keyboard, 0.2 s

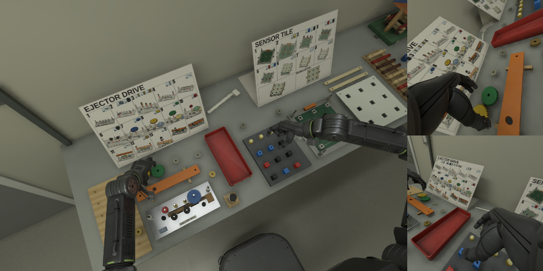R 257 778 331, -41 86 -29, -59 0 81, 31, tips 13 10 105, 12 70 105, 5 37 62, -8 34 55, -18 33 50. L -203 854 226, -1 100 0, -23 0 -97, 63, tips 12 -1 105, 20 -77 105, 5 -77 105, -8 -34 55, -18 -32 50. Base. Camera 940, 0 91 41, 100 0 0

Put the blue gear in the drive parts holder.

L> d40 r1 s17 x1
